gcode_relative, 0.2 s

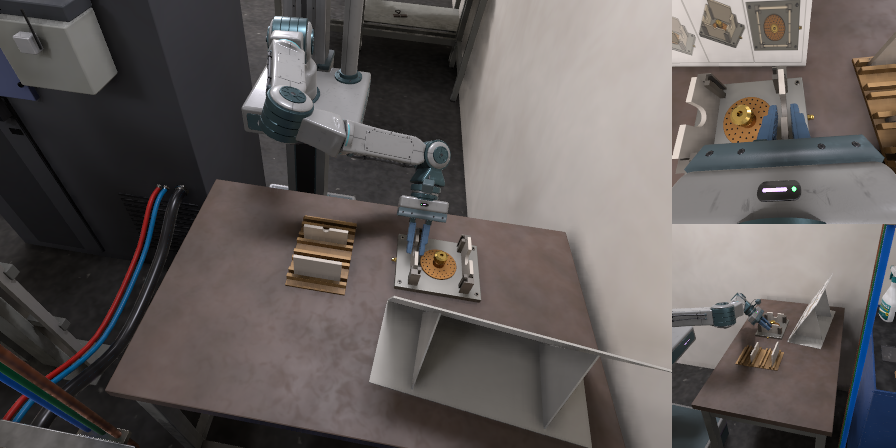R 521 409 873, 74 0 -67, 1 -100 0, 18. Base. Camera 1125 284 1624, -65 -7 -76, -17 98 5

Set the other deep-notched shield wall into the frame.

G91 G1 X-0.5 Y0.3 Z2.4 A0.0 B0.0 C0.0 S29.8
